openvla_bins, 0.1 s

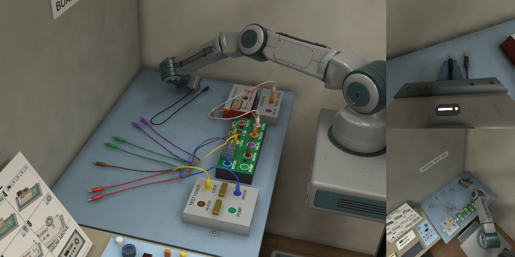R 8 -166 1926, 39 14 91, 85 32 -41, 11. Base. Camera 1008, 1 -81 -58

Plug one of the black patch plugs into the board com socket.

128 128 128 128 128 128 1 128 128 128
